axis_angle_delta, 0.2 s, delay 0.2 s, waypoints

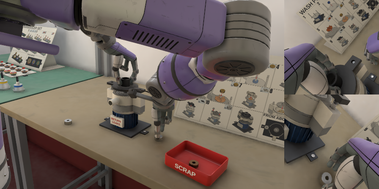R 458 -149 33, 0 0 -100, 91 42 0, 37, tips 14 21 125, 24 73 125, 7 73 125, -10 40 66. L 468 2 172, 0 0 -100, -93 37 0, 25, tips 15 -27 124, 24 -66 125, 6 -67 125, -11 -43 56. Base. Camera -167 -525 416, 77 55 -33, 59 -81 3

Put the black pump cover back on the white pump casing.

right position: 0.0 0.1 -1.0; rotation: -0.41 0.85 0.34 0.3; thumb: 0.0 0.0 0.0; ring: 0.0 0.0 0.0
left position: 0.0 0.0 -0.9; rotation: -0.22 -0.75 -0.62 0.1; gripper: 1.1; thumb: 0.2 -1.2 -0.3; index: -0.1 0.7 -0.1; middle: 0.0 0.5 -0.2; ring: 0.0 0.0 0.0
base: -0.1 0.1 0.0
